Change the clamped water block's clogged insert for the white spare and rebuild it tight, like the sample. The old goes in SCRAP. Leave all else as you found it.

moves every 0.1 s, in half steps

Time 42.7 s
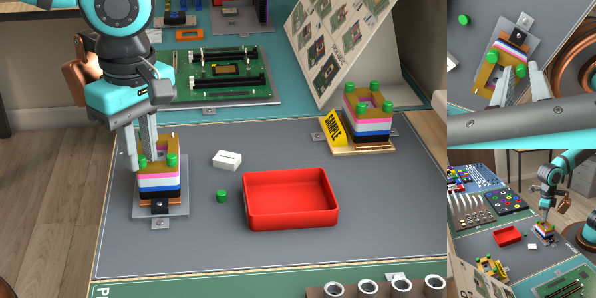C532 R464605415500600500424500435022

R497498500500642500500
R498498499500642500500
R498498499500642500500
R498498500500644498500
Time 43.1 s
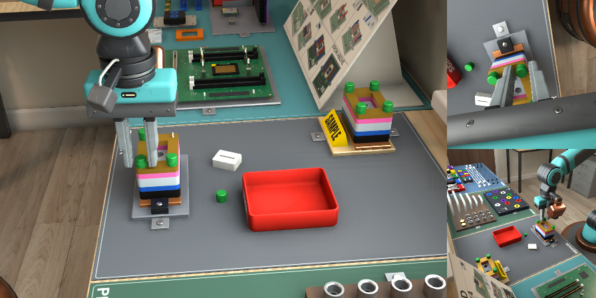C532 R464606415499600500401499511022

R498498500500644498500
R498498500500642498500
R497498499500642500500
R497498500500642500500
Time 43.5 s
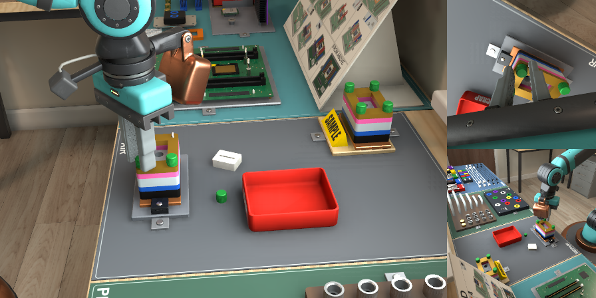C532 R464606415500600500440500580022

R497498500500642500500
R498498499500642500500
R498498499500642500500
R498498500500644500500
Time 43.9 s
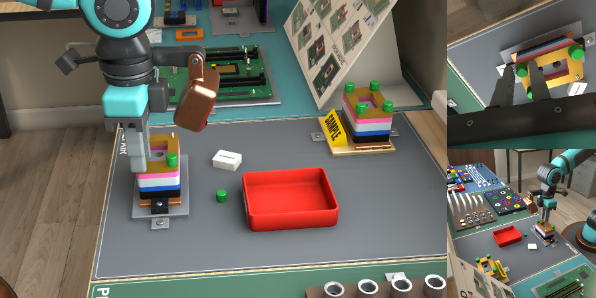C532 R464606415500600500518500598022

R498496500500644500500
R498496501498642501500
R497498499497642499500
R499498498499642498500
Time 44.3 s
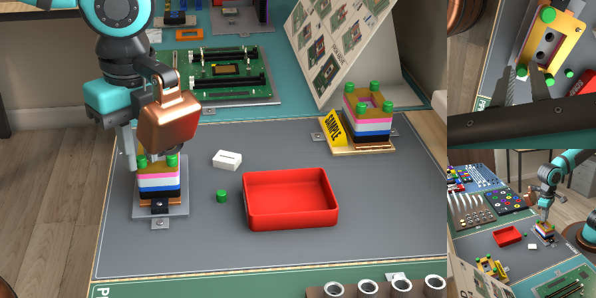C532 R464605415500600500578500562022

R498498499500642500500
R498498499500642500500
R498498499500642500500
R498498500500644500500
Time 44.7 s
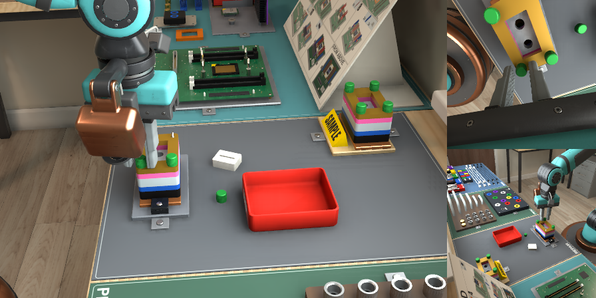C532 R464606415500600500597500475022

R498496500500644500500
R498498501500636500500
R498498501500596500500
R499498501500552500500
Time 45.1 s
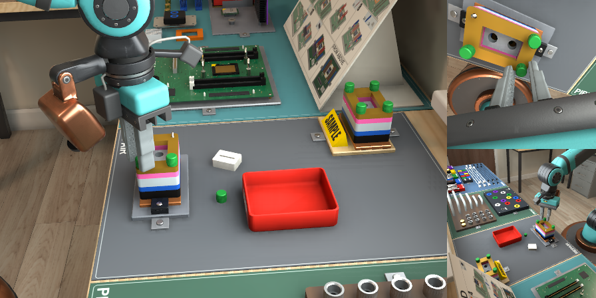C532 R464606415500600500558500419022

hold
R498498499
hold
hold
R498498499500454500478
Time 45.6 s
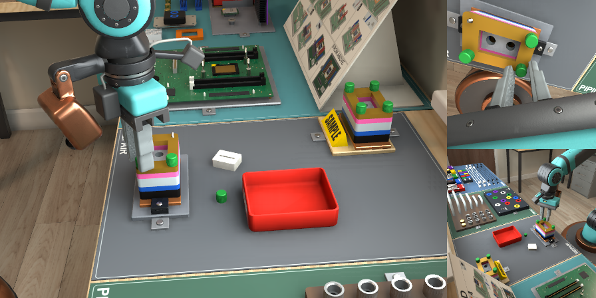C532 R464606415500600500555500416022

R498498499500408500500
R498498499500374500500
R499498499500362500500
R497498499500358500500
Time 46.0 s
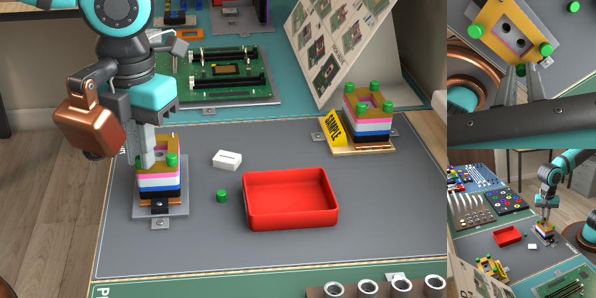C532 R464606415500600500588500452014

R497498499500358500500
R498498500500358500500
R498498500500358500500
R498498500500358500500
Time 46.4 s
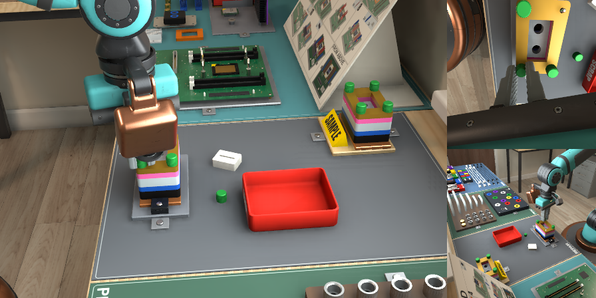C532 R464606415500600500591500541014

R498498499500358500500
R497498500500356500500
R497498500500356500500
R497498499500358500500
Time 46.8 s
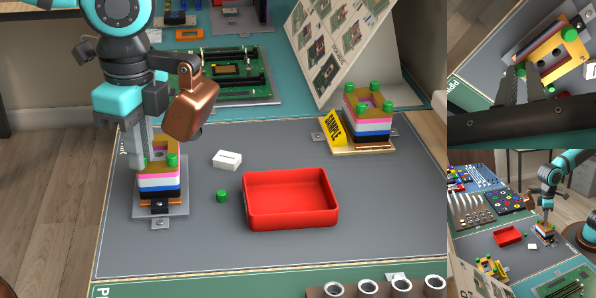C532 R464606415500600500532500595014

R497498499502358499500
R498498498502358500500
R496498498500358500500
R496498499500358500500
